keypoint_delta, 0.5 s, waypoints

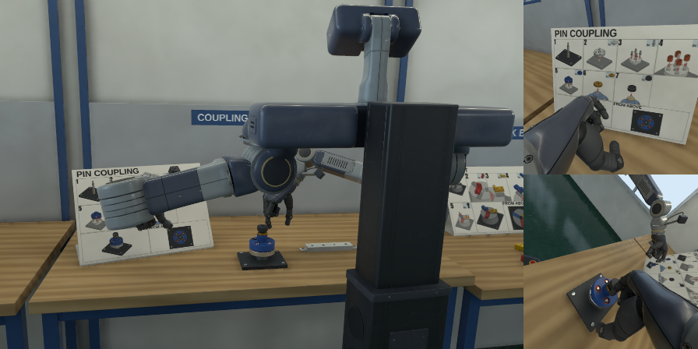R 63 430 1336, -1 100 0, -83 0 -56, 36, tips 15 9 124, 14 77 125, 6 43 74, -10 40 66, -21 39 60. L -297 436 1288, 31 84 45, 83 0 -56, 27, tips 16 -18 106, 16 -76 108, 6 -43 74, -10 -40 66, -22 -39 60. Base. Camera 548, 1 20 98, 100 -3 0

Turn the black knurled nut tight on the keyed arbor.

R473501492498501511506501486t500500500i501508501m500500500r500500500l500500500 L499500498497499503504499498t500499500i500500500m500500500r500500501l501501500 B500500500
